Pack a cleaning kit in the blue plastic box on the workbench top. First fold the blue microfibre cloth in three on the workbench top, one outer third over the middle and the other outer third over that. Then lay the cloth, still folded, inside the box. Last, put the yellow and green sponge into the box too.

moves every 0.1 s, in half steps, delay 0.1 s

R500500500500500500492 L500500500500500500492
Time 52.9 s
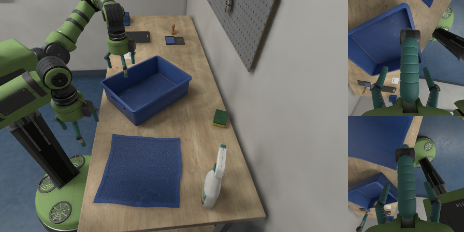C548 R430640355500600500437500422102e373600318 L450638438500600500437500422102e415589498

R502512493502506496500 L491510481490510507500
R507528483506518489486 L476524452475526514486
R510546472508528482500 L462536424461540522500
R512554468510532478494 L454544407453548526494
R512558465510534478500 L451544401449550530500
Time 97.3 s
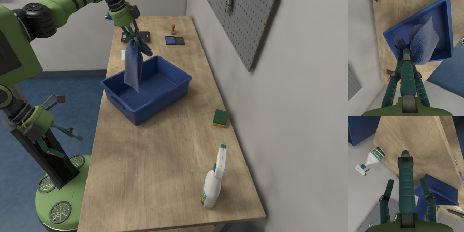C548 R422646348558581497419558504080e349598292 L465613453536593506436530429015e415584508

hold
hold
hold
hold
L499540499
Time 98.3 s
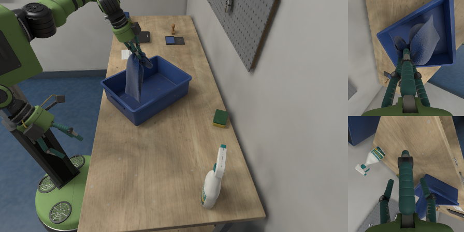C548 R422646348558581497419558504080e349598292 L465633452535593508436530429015e413583509

L492632494500496503500
L497630497501496501500
L509620510503496503500
L526606525504498504500
L538594539505498506500
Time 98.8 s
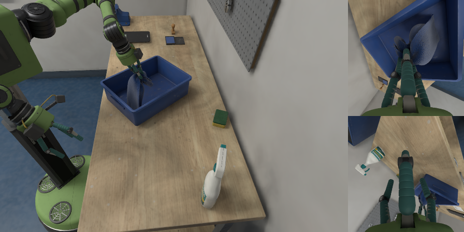C548 R422646348558581497419558504080e349598292 L465656451534594509437530429015e416583508

L547586546505498506500
L551582551507498507500
L552580552507498507500
L551580551508498509500
L548580548511500509500
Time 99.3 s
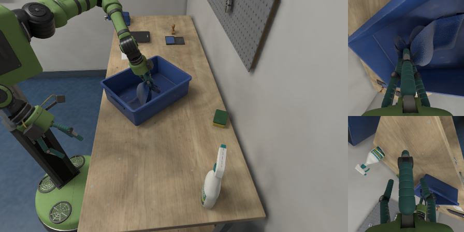C548 R422646348558581497419558504080e349598292 L475675462529595513435530430015e423587504

L546578545512502511500
L542578540512502511500
L538576536510500508500
L534576532508500506500
L527574527
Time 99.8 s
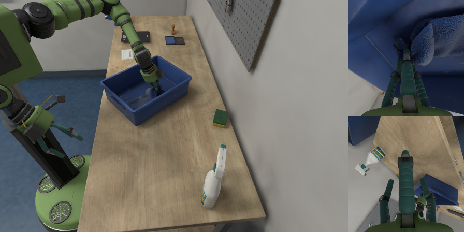C548 R422646348558581497419558504080e349598292 L483689469524595519433530432015e430592499

L520570522
L512556513
L507540507
L504520504
L504510504500498503517
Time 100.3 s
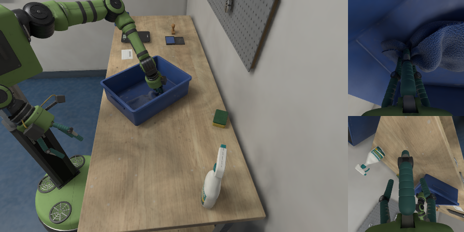C548 R422646348558581497419558504080e349598292 L487700472524595520433531433015e435598494

L507508507
L512506511500500503524
L516504515
L519506521501500501522
L523506525
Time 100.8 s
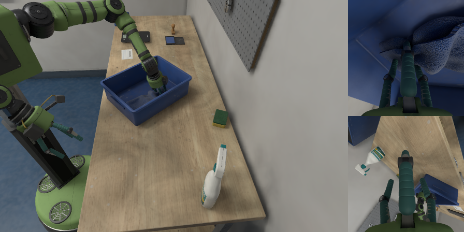C548 R422646347558581497419558504080e349598292 L489701474522595520432530433058e435598493

L526508525500500500522
L527510527
L527512527500500500517
L526510525
L523510522501500499507
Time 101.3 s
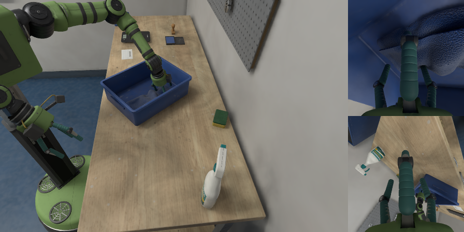C548 R422646348558581497419558504080e349598292 L493702479522595520433530432092e436600492

L522508521
L519506518
L515504514
L510504508500500500500
hold
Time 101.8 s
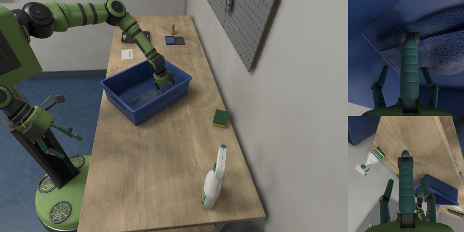C548 R422646347558581497419558504080e349598292 L496702482522595521433530433098e437601491

hold
hold
hold
L493462493501500499503
L482420483500500500504
L474382475
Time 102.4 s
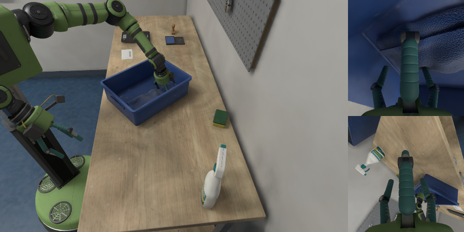C548 R422646348558581497419558504080e349598292 L496700482522595521433530433102e437600491

L470366470500500500500
L469360466
L477362462501502499488e458464537
L503374452503510492500e473478524
L534390440507520483471e494496505
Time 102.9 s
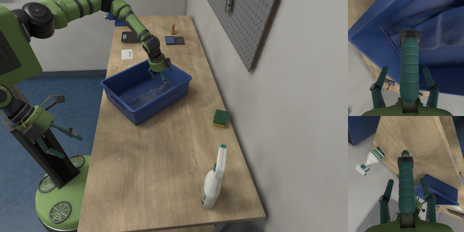C548 R422646348558581497419558504080e349598292 L491674476523595521433531433097e428589500

L572416430511530474500
L598438423513538467480
L615456418515542463500
L622466417515544463478
L622470417515544463500
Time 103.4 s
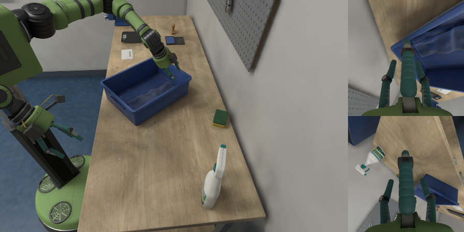C548 R422646348558581497419558504080e349598292 L509659460548586520427551454045e433592496

L622470417516544461478
L620468419515544460500
L621468416515544460500e544520444
L621470416515544460500e543518440
L621468416515544460500e542520436
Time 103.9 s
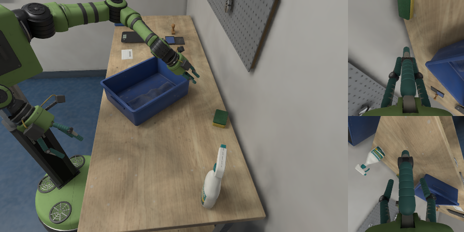C548 R422646348558581497419558504080e349598292 L533653444572568510434573482023e442597485

L621468416515544460500
L613470420515542463500
L582480442510530472500
L546488467
hold
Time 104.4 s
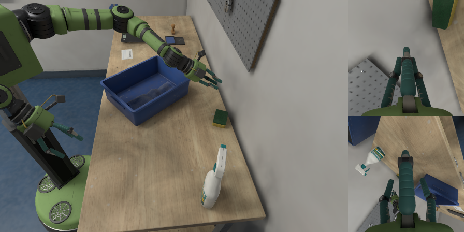C548 R422646347558581497419558504080e349598292 L553648430586551496449586503023e449601473

hold
hold
hold
R501504499 L500504500
R501514499e500512500 L500512500e500512500
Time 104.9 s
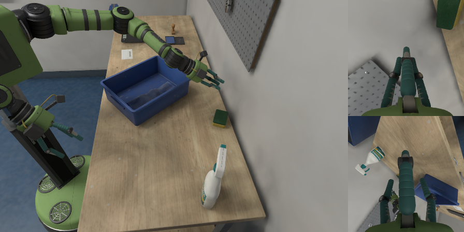C548 R422646348558581497419558504080e349598292 L553648430587550495451587503023e449601473

R500528500e500526500 L500526500e500526500
R500544500e500544500 L500542500e500544500
R500558500e500556500 L500558500e500556500
R500570500e499568501 L500572500e500566497
R500566500e499562501 L501568499e500560497
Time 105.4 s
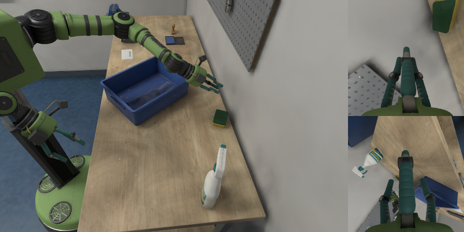C548 R422654348558581497419558504080e349607292 L553656430587550495450587503023e449609472

R500562500e500558500 L500562500e500556497
R500552500e500552500 L500552500e500552500
R500552500e500552500 L499552501e500552500
R500550500e500550500 L500550500e500550500
R500552500e500552500 L500552500e500552500
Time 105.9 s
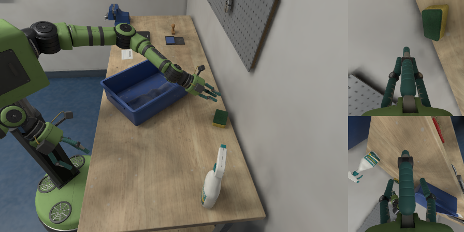C548 R422665348558581497419558504080e349616292 L553667430587550495451587503023e449618472

R500552500e500554500 L500554500e500554500
R500552500e500552500 L500552500e500554500
R500550500e500550500 L500550500e500550500
R500550500e500548500 L500548500e500548500
R500548500e500548500 L500548500e500548500
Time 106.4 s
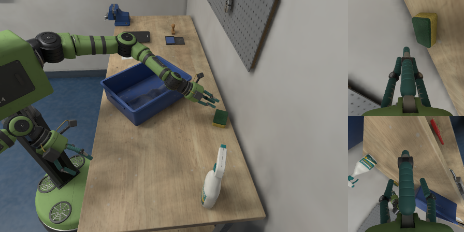C548 R422675348558581497419558504080e349626292 L553677430587550495450587503023e449628472

R500546500e500548500 L500546500e500548500
R500538500e500542500 L500540500e500544503
R500526500e501532499 L500528500e500536503
hold
hold
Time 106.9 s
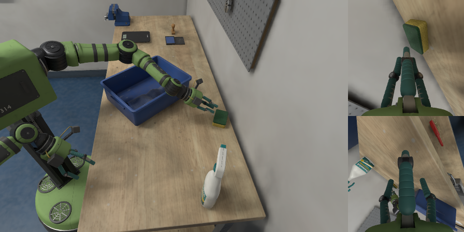C548 R422683348558581497419558504080e349635292 L553685430587550495450587503023e449637472

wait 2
R500502500
hold
L506504500
L526514499
L548528500
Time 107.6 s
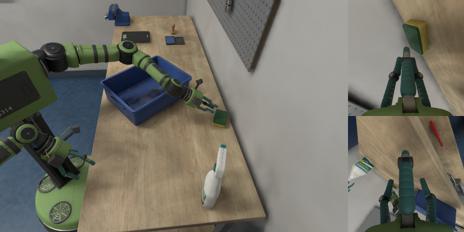C548 R422683348558581497419558504080e349636292 L554686430587550495451587503023e449639472

L567538499500502503500
L568542498
L550536498
L526532499
L508524500
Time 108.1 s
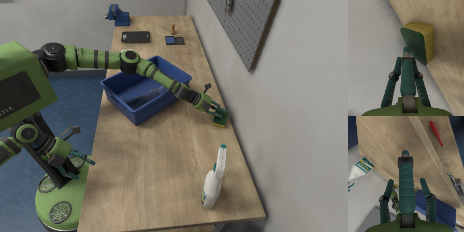C548 R422683347558581497419558504080e349636292 L565693430586551494449586504023e453643459

L503518500
L501510501
hold
hold
hold
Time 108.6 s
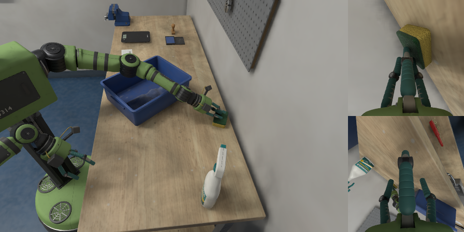C548 R422683348558581497419558504080e349636292 L565695430586550494450586504023e453645455

L497504500
L472504496501498510500
L442504493502498523500
L416502490502500533500
L400502490504500537500
L396504489502502538500
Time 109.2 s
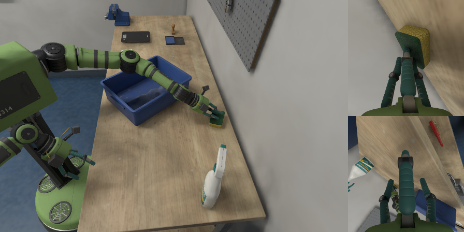C548 R422683347558581497419558504080e349636292 L559695429582557495443582503023e452642462

L396504489502500538500
L397504487502500538500
L397506487504500540500
L397504487504500540500
L397504487504500540500
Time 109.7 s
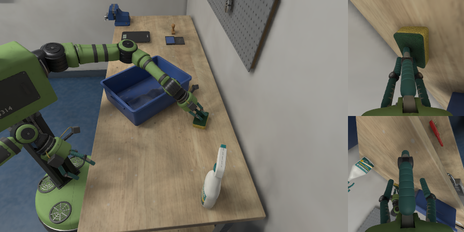C548 R422683348558581497419558504080e349636292 L539695427565576496425565505023e449637473

L396504486504500540500
L400504488502500538500
L427504490501500528500
hold
hold
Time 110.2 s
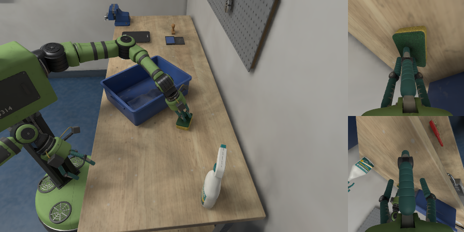C548 R422683348558581497419558504080e349636292 L519696424545589498411545506023e447634477

hold
hold
L497482497499496511517
L496462496499490520540e514484477
L493454493498484531500e519478464
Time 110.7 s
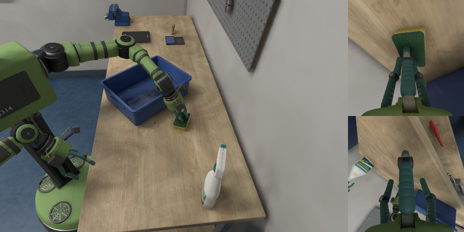C548 R422683348558581497419558504080e349636292 L517695424542591498409542506027e447634477

L492458488498478537536e524482449
L489472488498476542500
L489480488496476544528
L489488491496476544500
L490490492496476541500
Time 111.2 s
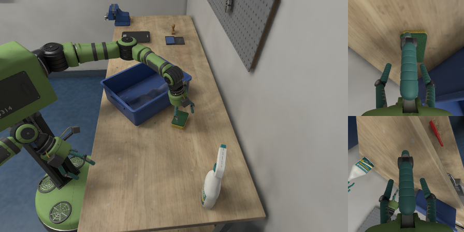C548 R422683348558581497419558504080e349636292 L516688422518598500402518492092e452631467

L492492494497482530500
L493494495499490517500
L496498498
hold
hold
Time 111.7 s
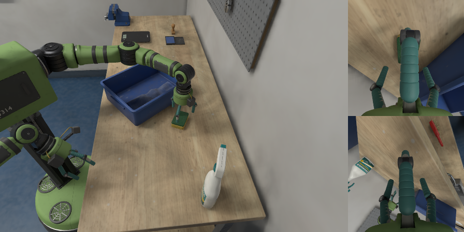C548 R422683347558581497419558504080e349636292 L514687421499600500402499481101e455631458

hold
L493532504501502499500
L485562508
L485590511
L490594507499502499500
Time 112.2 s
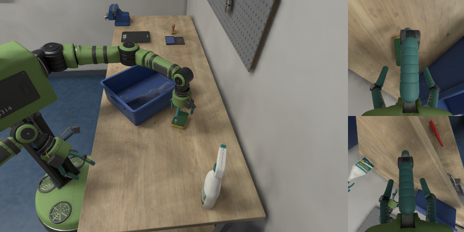C548 R422683347558581497419558504080e349636292 L513692422500600500402500482101e454632459

L496570504
L499540501
hold
L500502500500500500490
hold
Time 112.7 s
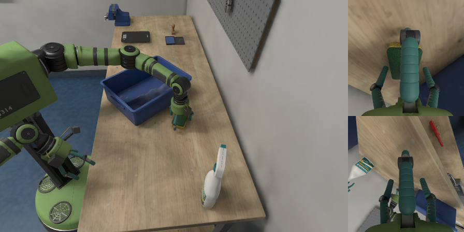C548 R422683347558581497419558504080e349636292 L512703423500600500402500483102e453637460

hold
hold
hold
hold
L500500500500500500479
hold
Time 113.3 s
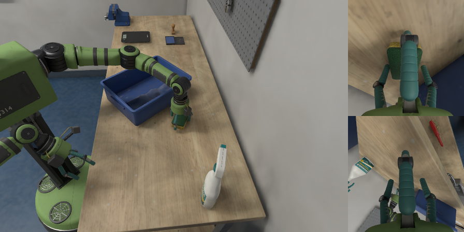C548 R422683348558581497419558504080e349636292 L512703423500600500402500483089e454637460

hold
hold
L499502499500500500497
hold
L500502500500500500490
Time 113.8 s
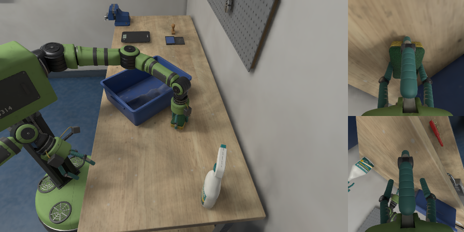C548 R422683348558581497419558504080e349636292 L512703422500600500402500483068e454637460

hold
hold
hold
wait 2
L494456508
L489410515500500500497e497462530
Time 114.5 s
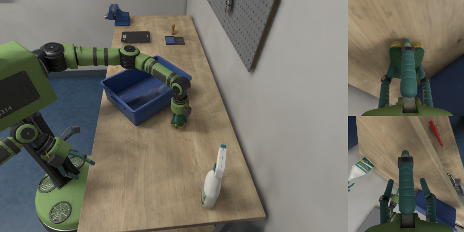C548 R422683348558581497419558504080e349636292 L512703422500600500402500483059e454637460

L483370523500500500496e492448542
L474356531e490444546
L462364548500506500500
L453376564499514501500
L440398586500522503500
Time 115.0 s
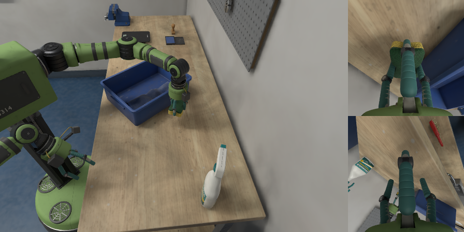C548 R422683348558581497419558504080e349636292 L508681427501600500401501483057e452628468

L431416600500528503500
L420440612501528501500
L416458619500526500500
L411476623501524501500
L411488626501524501500
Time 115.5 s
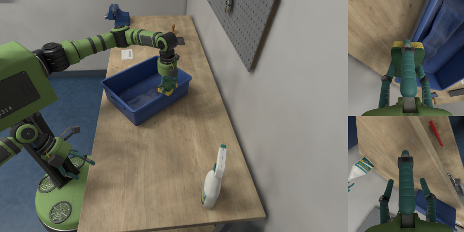C548 R422683348558581497419558504080e349636292 L493664448501600500400501501057e437625492

L410496624500522503500
Re499500499 L410500624500522503500e391514585
L410502624500522503500e387512578
Re500500500 L410502624500522503500e379498569
L410502624500522503500e368474559
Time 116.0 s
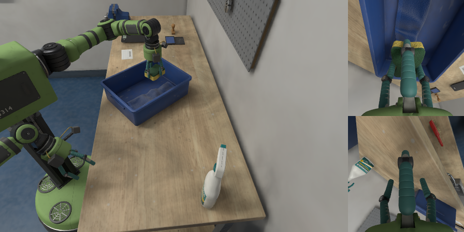C548 R422683348558581497419558504080e349636292 L477663471500600500401500515057e420627506

L414500620501520501500e369458548
L437496586500516500500e405458529
L465496548
hold
hold
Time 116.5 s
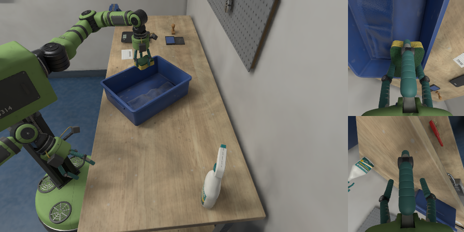C548 R422683348558581497419558504080e349636292 L462663491500600499404500527057e399621514

hold
hold
hold
hold
hold
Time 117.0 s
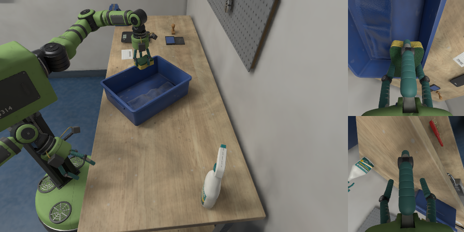C548 R422683348558581497419558504080e349636292 L462663491500600499404500528057e398621515

hold
hold
hold
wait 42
L501546499
L503592500503500500500
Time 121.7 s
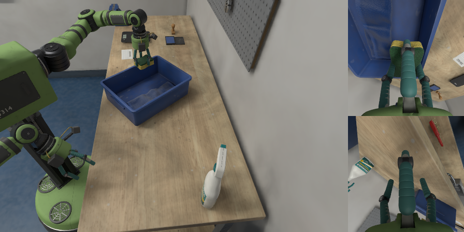C548 R422683348558581497419558504080e349636292 L462663491500600500404500528057e398621515

L504632499
L504644499e503516500
L501638499e506520500
L500626497
L500604500
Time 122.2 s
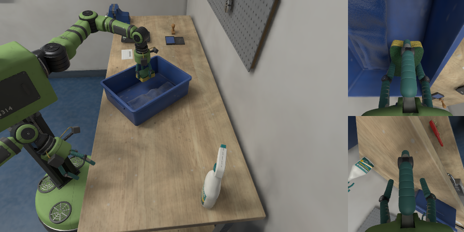C548 R422683348558581497419558504080e349636292 L463686491499600501404499528057e398623515

L500584500
L500554500
hold
hold
hold
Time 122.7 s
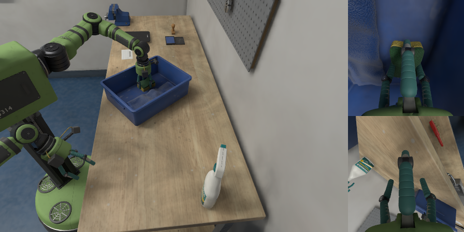C548 R422683348558581497419558504080e349636292 L463701491499600501404499528057e401624514

hold
hold
L500502500499498499523
L500502497499498499527
L500494497
L500478497
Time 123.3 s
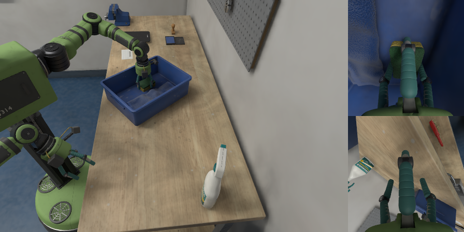C548 R422683348558581497419558504080e349636292 L463702491500600500404500527084e400624514

L500444500
L500412500
L500388500e484494503
L500378500499500501503
L500374500
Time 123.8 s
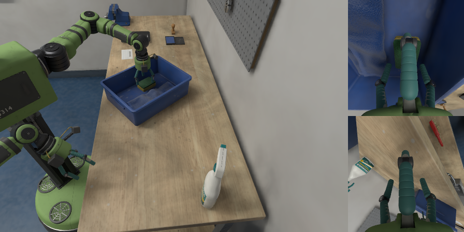C548 R422683348558581497419558504080e349636292 L463690490501600500404501527084e398623515

L500374500499500501513
L500374500
L499380501e513472494
L499412499e509472495
hold
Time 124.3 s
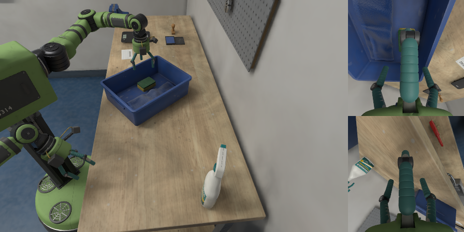C548 R422683348558581497419558504080e349636292 L463663491501600499404501527100e398619514

hold
L501496501
L501500501
hold
hold
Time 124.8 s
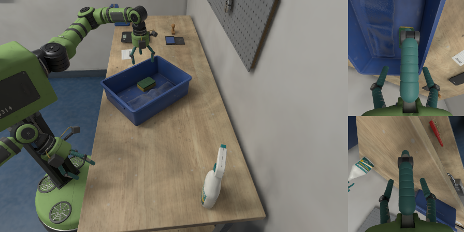C548 R422683348558581497419558504080e349636292 L463659491500600499404500527100e399618514

hold
L500500500
hold
hold
hold
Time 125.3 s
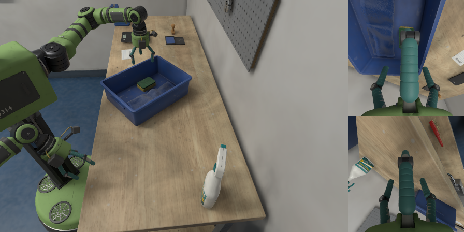C548 R422683348558581497419558504080e349636292 L463659491500600499404500527100e399618514

hold
hold
hold
hold
hold
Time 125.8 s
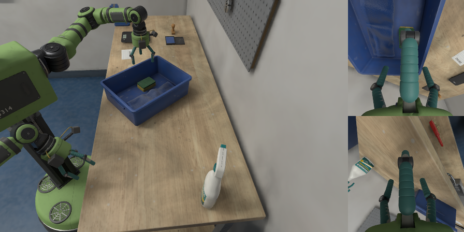C548 R422683348558581497419558504080e349636292 L463659491500600499404500527100e399618514

done
